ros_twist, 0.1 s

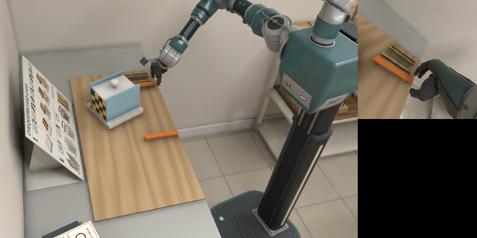R 308 -555 59, -1 -2 -100, -20 -98 2, 38, tips 15 20 125, 24 73 125, 6 73 125, -10 41 66, -21 39 59. Base. Camera 975 659 1128, -41 -61 -68, -87 48 10

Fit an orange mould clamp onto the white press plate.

twist: {linear: {x: 0.000, y: -0.010, z: -0.069}, angular: {x: 0.00, y: 0.00, z: 0.00}}
gripper: {position: 0.038}
thumb: {thumb_x: 0.000, thumb_y: 0.000, thumb_z: 0.000}
index: {index_x: 0.000, index_y: 0.000, index_z: 0.000}
middle: {middle_x: 0.000, middle_y: 0.000, middle_z: 0.000}
ring: {ring_x: 0.000, ring_y: 0.000, ring_z: 0.000}
little: {little_x: 0.000, little_y: 0.000, little_z: 0.000}
cmd_vel: {linear: {x: 0.000, y: 0.000}, angular: {z: 0.00}}
